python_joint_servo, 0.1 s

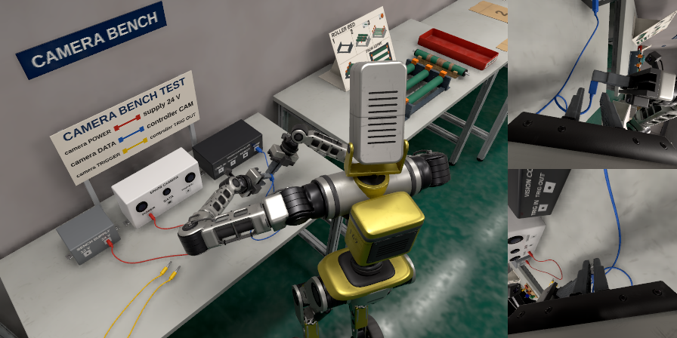R joints 49 -6 -52 74 55 -79 58, 448 164 100, 0 56 -83, -1 -83 -56, 7. L joints 15 77 -41 119 114 -26 17, 403 199 117, 43 -74 -52, 0 -57 82, 30. Torso joints 427. Base. Camera -614 508 1281, 67 -18 -72, -29 -96 -4
right.servo_j([0.860, -0.097, -0.915, 1.291, 0.963, -1.385, 1.006])
right.gripper.move(0.007)
left.servo_j([0.265, 1.343, -0.708, 2.070, 1.982, -0.453, 0.301])
left.gripper.move(0.030)
torso.move(0.427)
base.move(0.000, 0.000, 0.000)

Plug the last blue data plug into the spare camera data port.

right.servo_j([0.858, -0.102, -0.916, 1.285, 0.968, -1.377, 0.990])
right.gripper.move(0.000)
left.servo_j([0.282, 1.322, -0.726, 2.064, 1.941, -0.455, 0.331])
torso.move(0.428)
